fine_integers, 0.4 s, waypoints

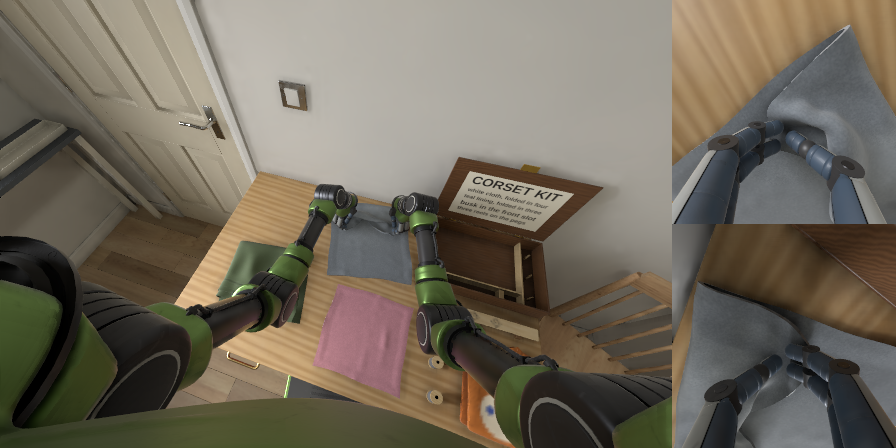R 641 -144 829, 0 -1 -100, -88 -47 0, 3, tips 0 -10 146, 12 10 147, -12 9 147. L 633 50 827, 0 0 -100, 77 -64 0, 3, tips 0 11 145, 12 -9 146, -12 -10 146. Base. Head 8 58. Camera 103 9 1669, 52 7 -85, 14 -99 0
64068,-14413,82876,26903,-16140,72,288,0,-1047,14564,1151,977,14684,-1152,924,14671,63308,5027,82736,-28445,-13321,-18,299,0,1060,14505,1151,-923,14610,-1151,-975,14615,0,0,0,1409,10113

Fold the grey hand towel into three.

64068,-14413,82276,26905,-16137,73,171,0,-1084,14607,1151,834,14603,-1152,889,14591,63308,5027,81936,-28528,-13299,-240,0,0,558,14303,1151,-619,14507,-1152,-666,14512,14,13,0,1385,10113
